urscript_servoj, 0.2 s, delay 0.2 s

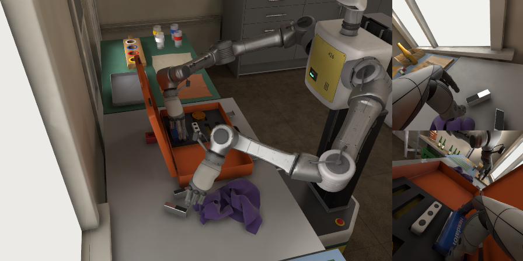R joints 66 30 -51 69 95 -73 -48, 725 -48 49, -2 0 -100, -1 100 0, 97, tips 9 -7 134, 26 108 136, 8 104 135, -11 45 61. L joints 51 52 -48 93 31 -87 104, 769 366 91, 22 -14 -97, -56 -83 -1, 20, tips 14 -25 134, 17 -77 135, 7 -47 81, -11 -43 72. Torso joints 662. Base. Camera 927 1069 938, -19 -76 -62, -97 24 0
servoj([1.1591, 0.5167, -0.8839, 1.2008, 1.6540, -1.2683, -0.8314]) # right
rq_move(17) # right
set_thumb([0.009, -0.007, 0.134]) # right
set_index([0.026, 0.108, 0.136]) # right
set_middle([0.008, 0.104, 0.135]) # right
set_ring([-0.011, 0.045, 0.061]) # right
servoj([0.8817, 0.9029, -0.8409, 1.6190, 0.5413, -1.5189, 1.8184]) # left
rq_move(205) # left
set_thumb([0.014, -0.025, 0.134]) # left
set_index([0.017, -0.077, 0.135]) # left
set_middle([0.007, -0.047, 0.081]) # left
set_ring([-0.011, -0.043, 0.072]) # left
set_torso([0.662])
set_base([0.000, 0.000, 0.0000])

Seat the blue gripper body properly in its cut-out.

servoj([1.1526, 0.5166, -0.8899, 1.2085, 1.6323, -1.2503, -0.8367]) # right
rq_move(54) # right
set_thumb([0.011, 0.043, 0.132]) # right
set_index([0.024, 0.087, 0.139]) # right
set_middle([0.006, 0.081, 0.133]) # right
set_ring([-0.011, 0.047, 0.060]) # right
servoj([0.8832, 0.9007, -0.8422, 1.6134, 0.5415, -1.5168, 1.8168]) # left
rq_move(206) # left
set_index([0.016, -0.076, 0.135]) # left
set_ring([-0.011, -0.043, 0.071]) # left
